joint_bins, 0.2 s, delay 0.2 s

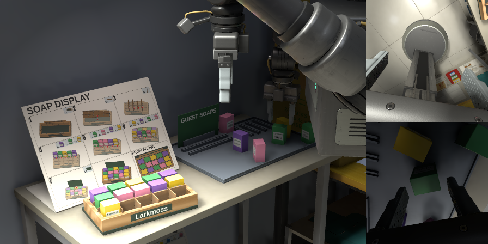R joints 85 109 -120 106 -56 -8 13, 164 -650 91, 0 0 -100, -95 31 0, 58. L joints 128 9 -86 132 -69 34 -140, 313 51 428, 0 0 -100, 0 -100 0, 110. Torso joints 880. Base. Camera 259 1253 821, 11 -92 -36, -99 -11 -2

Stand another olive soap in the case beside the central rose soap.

128 123 118 124 139 128 127 135 128 128 128 128 128 128 128 255 128 128 128 128
